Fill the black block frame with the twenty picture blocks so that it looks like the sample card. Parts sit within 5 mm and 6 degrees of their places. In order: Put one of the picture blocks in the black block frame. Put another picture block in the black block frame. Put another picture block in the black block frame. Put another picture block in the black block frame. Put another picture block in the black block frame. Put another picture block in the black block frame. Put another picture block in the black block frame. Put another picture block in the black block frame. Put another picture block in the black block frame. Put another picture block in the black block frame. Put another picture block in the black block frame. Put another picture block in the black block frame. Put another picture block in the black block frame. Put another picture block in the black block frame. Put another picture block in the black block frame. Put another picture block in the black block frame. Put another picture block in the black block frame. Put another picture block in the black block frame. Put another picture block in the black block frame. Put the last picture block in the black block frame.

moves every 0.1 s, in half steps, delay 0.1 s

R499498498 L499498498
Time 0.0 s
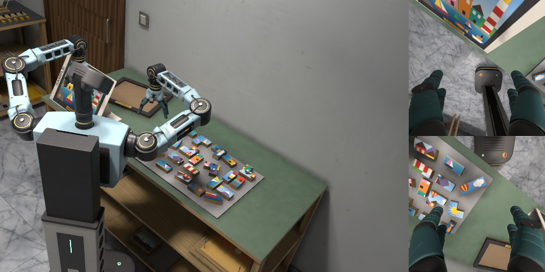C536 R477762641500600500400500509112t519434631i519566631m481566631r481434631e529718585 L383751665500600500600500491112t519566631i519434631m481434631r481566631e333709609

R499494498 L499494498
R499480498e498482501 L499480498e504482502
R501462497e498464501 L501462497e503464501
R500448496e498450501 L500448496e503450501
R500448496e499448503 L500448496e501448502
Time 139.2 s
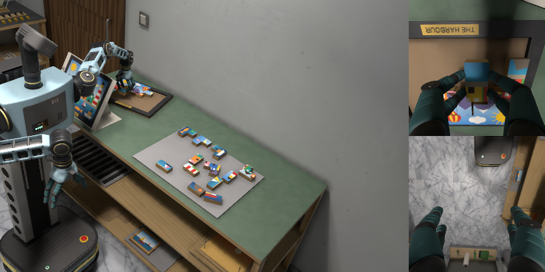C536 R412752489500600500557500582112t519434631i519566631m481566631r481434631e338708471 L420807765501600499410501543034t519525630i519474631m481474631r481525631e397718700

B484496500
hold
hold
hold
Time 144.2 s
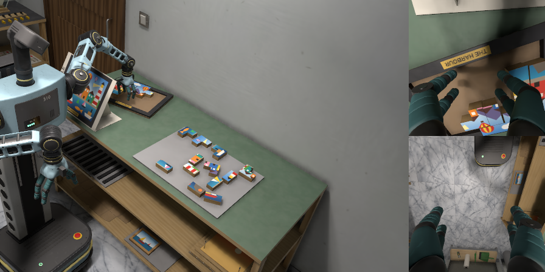C536 R408752490500600500557500582112t519434631i519566631m481566631r481434631e334708473 L435807739500600501437499578068t519542631i519458631m481458631r481542631e390705699

L600494350497564500500
L600496350497564500500e544478488
L600498350497564500500e547490491
L600500350497564500500e551500492
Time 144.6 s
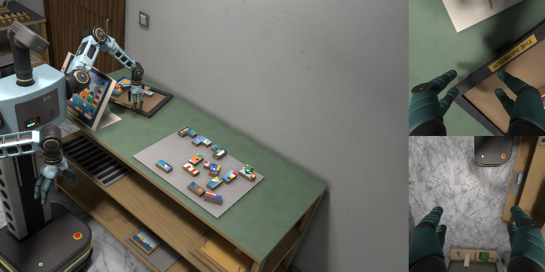C536 R408752490500600500557500582112t519434631i519566631m481566631r481434631e334708473 L451806716499600501467499594068t519542631i519458631m481458631r481542631e397700697

L599500352499564499500e560510493
L599498352497562497500e565518493
L599498352497562497500e568530493
L599498352499562499500e574542493
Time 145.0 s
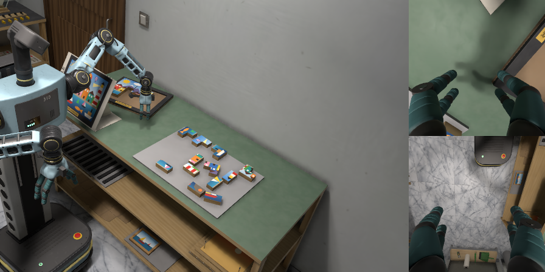C536 R408752490500600500557500582112t519434631i519566631m481566631r481434631e334708473 L465806696500600501497499600068t519542631i519458631m481458631r481542631e406702695

L599500352499562499500
L599500352499562499500
L600500353499562499500
L599500352499562499500
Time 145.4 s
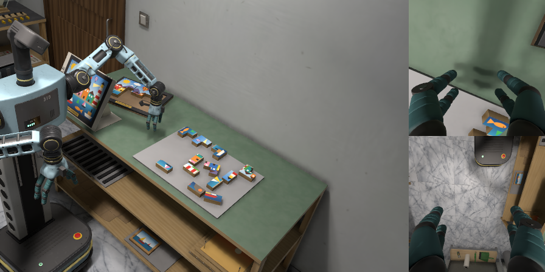C536 R408752490500600500557500582112t519434631i519566631m481566631r481434631e334708473 L481807673499600500530500595068t519542631i519458631m481458631r481542631e419711694

L599502352499562499500
L599502352499562499500
L600504353500562497500
L600504353500562497500
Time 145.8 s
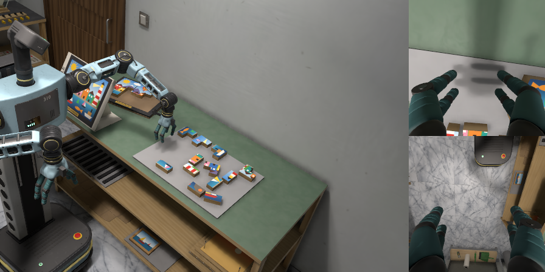C536 R408752490500600500557500582112t519434631i519566631m481566631r481434631e334708473 L498807650499600500560501580068t519542631i519458631m481458631r481542631e434729686

L599504355500562497500e588604378
L590504363500558497500
L579504377500552497500
L561502402501540496500
